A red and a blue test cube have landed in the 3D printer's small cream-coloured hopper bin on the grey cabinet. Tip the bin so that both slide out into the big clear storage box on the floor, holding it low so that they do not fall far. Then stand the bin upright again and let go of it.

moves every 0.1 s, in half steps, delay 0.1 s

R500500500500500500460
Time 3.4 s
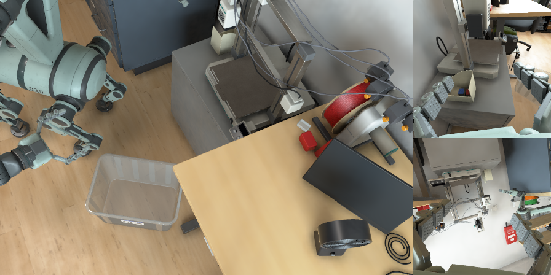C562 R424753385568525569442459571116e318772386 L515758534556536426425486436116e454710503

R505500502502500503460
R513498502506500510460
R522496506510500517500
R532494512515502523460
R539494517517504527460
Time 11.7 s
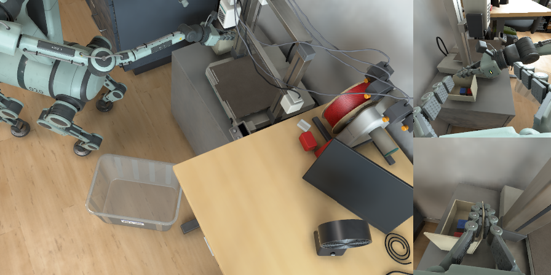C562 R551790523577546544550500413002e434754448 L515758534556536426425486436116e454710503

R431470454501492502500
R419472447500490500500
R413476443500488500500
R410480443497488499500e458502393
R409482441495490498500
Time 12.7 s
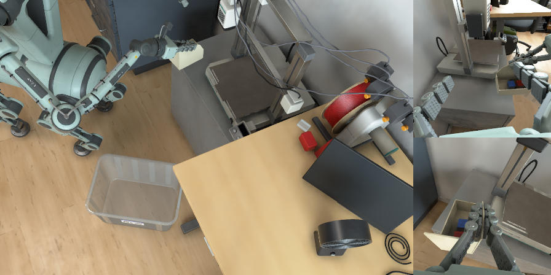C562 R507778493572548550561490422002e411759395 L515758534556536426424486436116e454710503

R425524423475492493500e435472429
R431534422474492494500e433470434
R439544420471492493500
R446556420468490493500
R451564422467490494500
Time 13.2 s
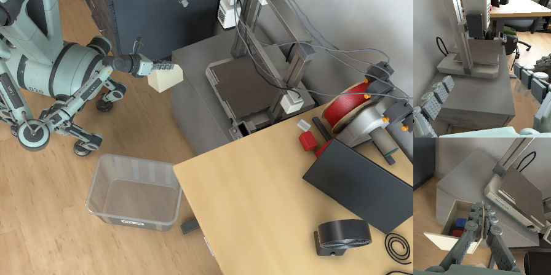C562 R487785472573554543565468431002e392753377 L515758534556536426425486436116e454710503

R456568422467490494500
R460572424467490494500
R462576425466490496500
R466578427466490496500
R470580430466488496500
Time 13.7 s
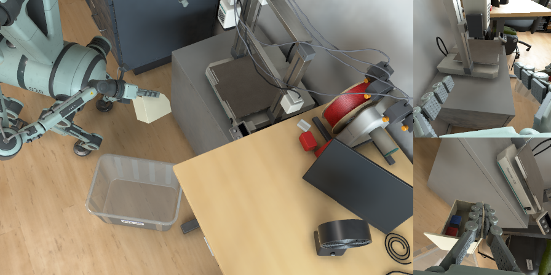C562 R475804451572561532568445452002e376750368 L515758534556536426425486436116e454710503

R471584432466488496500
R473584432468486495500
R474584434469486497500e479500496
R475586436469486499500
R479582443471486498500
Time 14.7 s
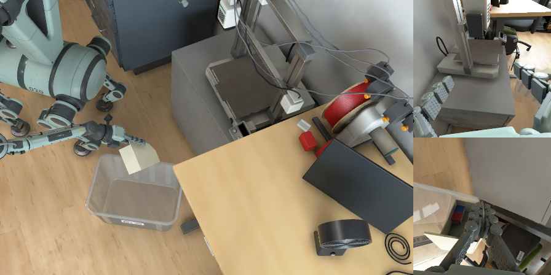C562 R463845420571569515570428503002e364755368 L515758534556536426425486436116e454710503

hold
hold
R497512490496498500500
R494528478488494500500
R491550468484488500500
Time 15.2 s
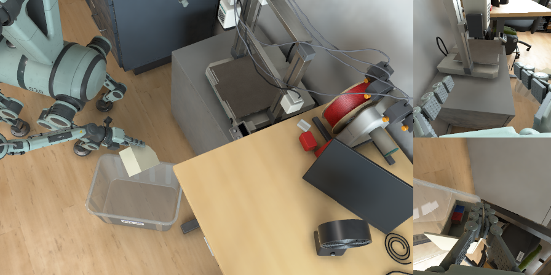C562 R462847419571569514569428506002e364755368 L515758534556536426425486436116e454710503

R490566462479486500500
R487576461478484501500
R487582464476484502500
R489584467477482504500
R489586472475482505500
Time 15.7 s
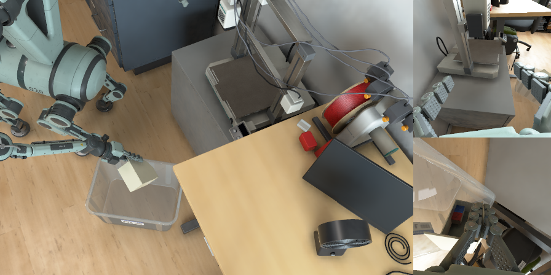C562 R460865409569572511567432528002e365762371 L515758534556536426425486436116e454710503

R491586475475480505500
R491588480474480503500
R494584481472480504500
R493580483471480505500e531542542
R497572483471480505500
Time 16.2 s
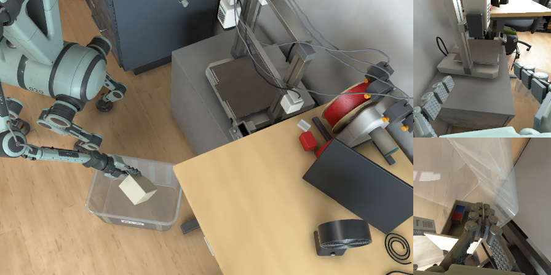C562 R457889403564576506561444556002e369775381 L515758534556536426425486436116e454710503

R497568483470482503500
R496560484467484503500
R497552486467484503500
R500542484469486502500
R501534486470488501500
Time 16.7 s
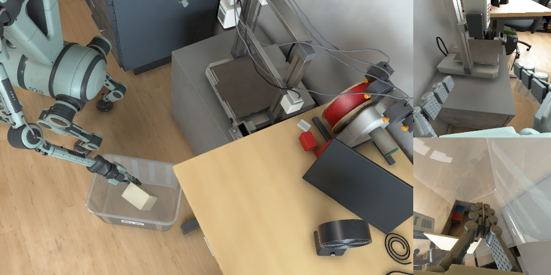C562 R457907398562579495551465579002e375786395 L515758534556536426425486436116e454710503

R507522487474488499500
R512514489477490497500
R515506489479492496500
R516500491481494495500
R517496490483494494500
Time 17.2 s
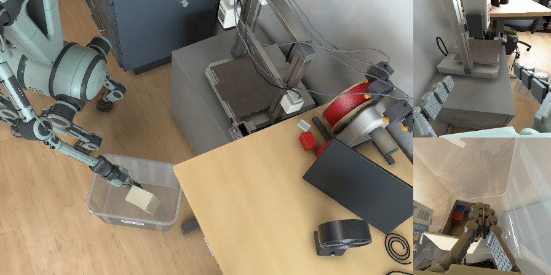C562 R459913395564575484541485590002e380792405 L515758534556536426425486436116e454710503

R518494492485494494500
R518490492487496493500
R519488494487496493500
R518488495487496493500
R514488497492496493500
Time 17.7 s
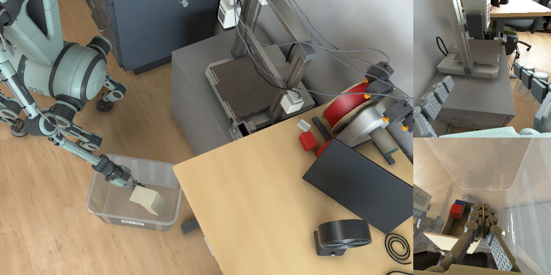C562 R464911393569568477536495593002e382794410 L515758534556536426425486436116e454710503

R511490499494498494500
R508492498495498496500
R504496500
hold
hold
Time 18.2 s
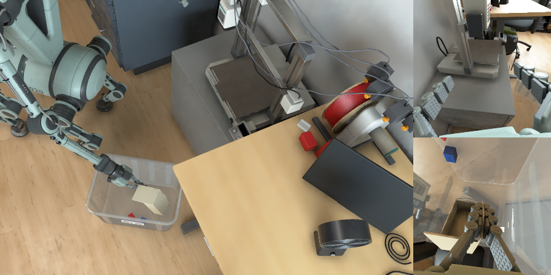C562 R467909392573564475533499594002e383794411 L515758534556536426425486436116e454710503

R502490503506502499500
R505476509515504498500
R506458515523504496500
R507444521529504495500
R508432526534506495500
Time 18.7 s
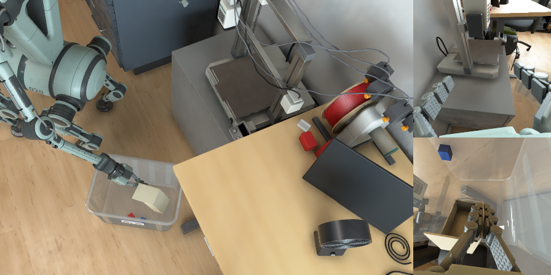C562 R467904394573565480536489593002e380790403 L515758534556536426425486436116e454710503

R505424529536508496500e473450428
R503420533538508495500e476448433
R502418536538508495500
R504418539537508497500
R506416543536510498500
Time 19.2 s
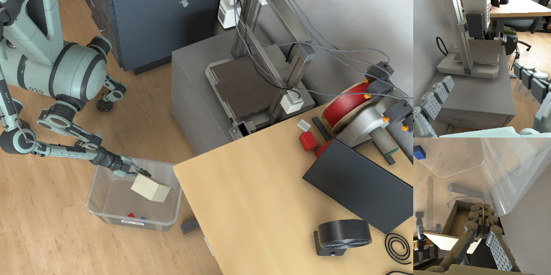C562 R468883402574567496542458581002e373777384 L515758534556536426425486436116e454710503

R506416547537510500500
R507416549537512500500
R509414552537512500500
R510414554535512501500
R511414556536512503500
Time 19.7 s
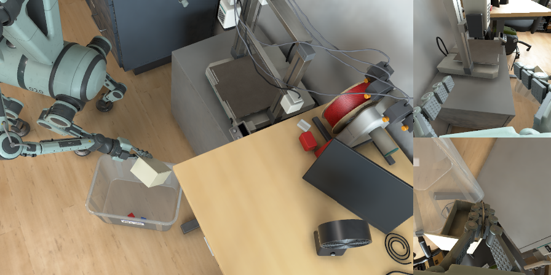C562 R470860415575565511549434557002e369765374 L515758534556536426425486436116e454710503

R512414558534514504500
R513414559534514504500
R514414561535514505500
R515414563535514505500e518472492
R516414565533514506500
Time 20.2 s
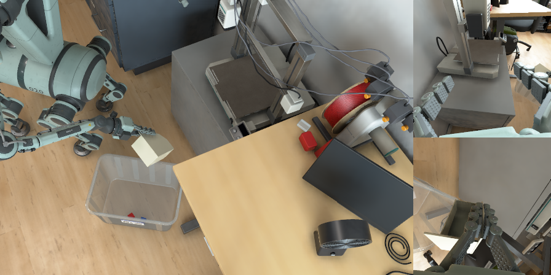C562 R473836431575563522558423525002e371756369 L515758534556536426425486436116e454710503

R516416565533514506500
R517414566533512506500
R518414568533512506500
R520414569534512508500
R519418567534512508500
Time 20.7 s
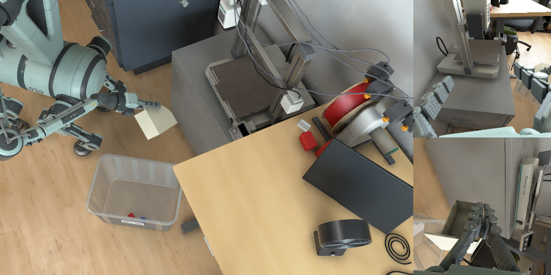C562 R477812449574559532564424492002e377751369 L515758534556536426425486436116e454710503

R520418569534512508500
R526418570533512509500
R529422571533512509500
R531428572534510511500e556502530
R538434572534510511500e559504536
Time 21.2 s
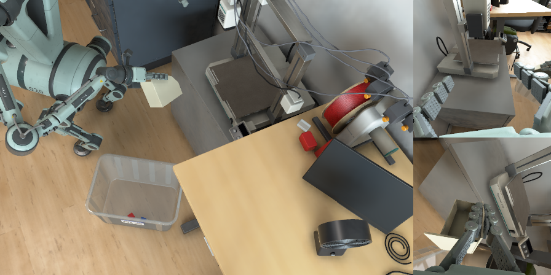C562 R484790468573554541568438462002e389752374 L515758534556536426425486436116e454710503

R547446572534512511500e562512545
R553456574534512511500e561522555
R564468574532512512500
R573482573530512513500
R579498568527514512500
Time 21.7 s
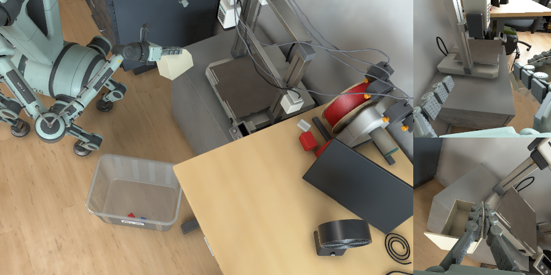C562 R500776491572548551569465436002e410757392 L515758534556536426425486436116e454710503

R585508562525516511500
R588516558522516511500
R589522556519516510500
R591528552517516509500
R591530552514518508500
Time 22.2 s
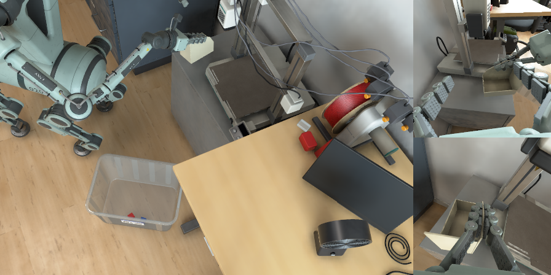C562 R521778506573545551563486423002e421762411 L515758534556536426425486436116e454710503

R588530551511518508500e538494605
R584528551510516506500e535482607
R573524544506512503500
R556524535503508501500
R540526521500506500500
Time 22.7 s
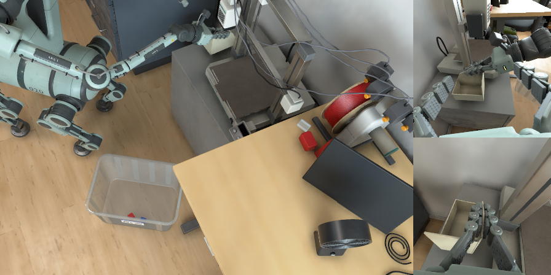C562 R545786521576545546552500415002e431758440 L515758534556536426425486436116e454709502

R522526511
R511520503
R506516499
R502508499
hold
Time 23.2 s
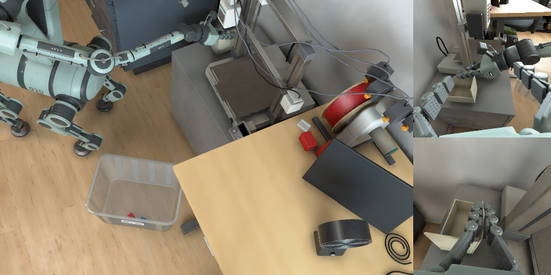C562 R551791524577545544550500413002e433756451 L515758534556536426425486436116e454710503

hold
hold
R500502500500500500522
hold
R500500500
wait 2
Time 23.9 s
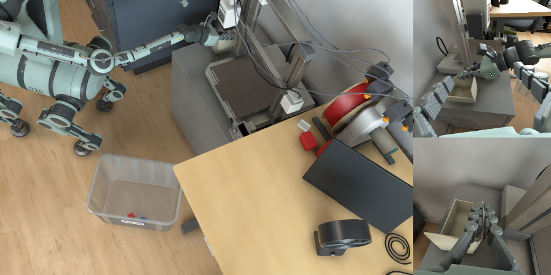C562 R551792524577545544550500413006e432756451 L515758534556536426425486436116e454710503

hold
hold
hold
R497498499
R486492492
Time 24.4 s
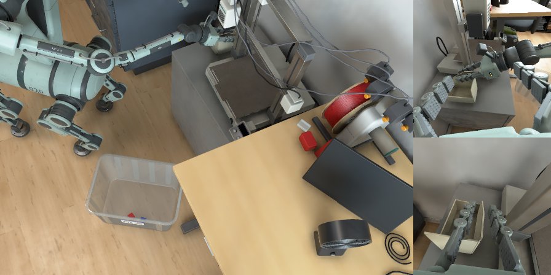C562 R551792524577545544550500413028e432756451 L515758534556536426425486436116e454710503

R470482483
R452470472
R438462464501498502532
R428458458
R424456455500500500500
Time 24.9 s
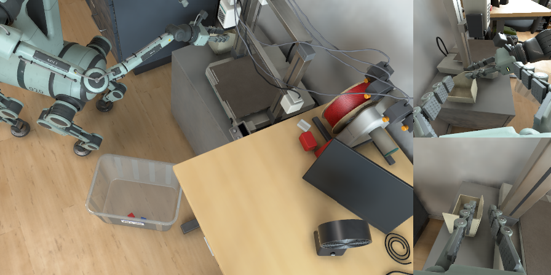C562 R539784517577546544550500413028e429762436 L515758534556536426425486436116e454710503

R423458456e468514419
R423462456
R429466460
R436470465
R449478471
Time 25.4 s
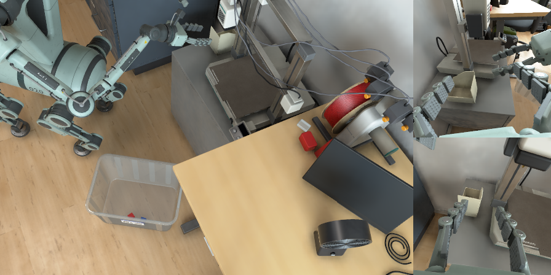C562 R518774505578545544549500413060e420767415 L515758534556536426424486436116e454710503

R465484478
R483492491
R496498497
hold
hold
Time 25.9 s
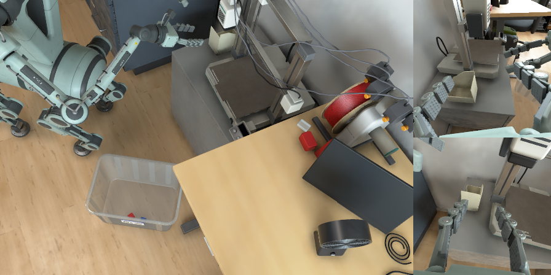C562 R512771501577545544550500413060e416767409 L515758534556536426425486436116e454710503

hold
hold
hold
hold
hold
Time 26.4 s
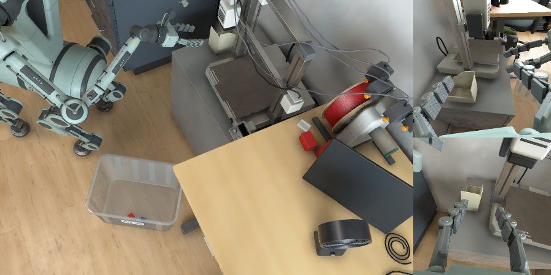C562 R512771501577545544550500413060e416767409 L515758534556536426425486436116e454710503

done
